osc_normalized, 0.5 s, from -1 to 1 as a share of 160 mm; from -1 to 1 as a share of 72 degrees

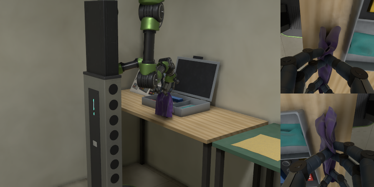R 388 -29 172, 0 20 -98, -100 -1 0, 0, tips 0 2 143, 12 18 144, -12 12 148. L 387 57 172, 0 -17 -99, 100 1 0, 0, tips 0 3 144, 12 -14 144, -12 -8 148. Base. Camera -1187 -1766 712, 59 77 -23, 79 -61 0

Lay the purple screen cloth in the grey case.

[0.452, -0.001, -0.167, 0.007, -0.024, 0.001, 1.00, 0.000, 0.000, 0.000, 0.000, 0.000, 0.000, 0.000, 0.000, 0.000, 0.455, -0.006, -0.162, -0.002, -0.023, 0.000, 1.00, 0.000, 0.000, 0.000, 0.000, 0.000, 0.000, 0.000, 0.000, 0.000, 0.000, 0.000, 0.000]
